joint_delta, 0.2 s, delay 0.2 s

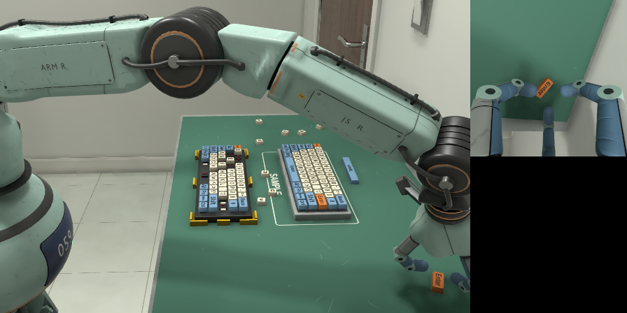R joints 18 70 40 27 61 -22, 720 -134 45, 24 32 -92, 97 -17 19, 40, tips 0 -28 133, 24 14 133, -24 14 133. Torso joints 318. Base. Camera 379 -752 540, 3 90 -43, 100 -4 0

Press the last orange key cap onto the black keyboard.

R493524479500495503490t500504500i497498500m503498500 B500500500
